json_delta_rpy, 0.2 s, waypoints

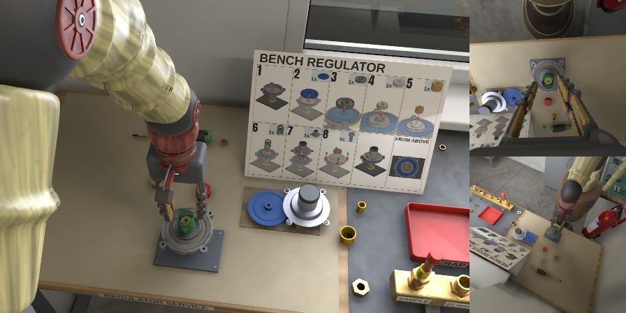R 443 -56 164, 1 0 -100, 6 100 0, 46. Camera -37 -179 950, 61 4 -79, 7 -100 1

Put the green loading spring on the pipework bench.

{"arm": {"position": {"x": 0.8, "y": 0.5, "z": -11.3}}}
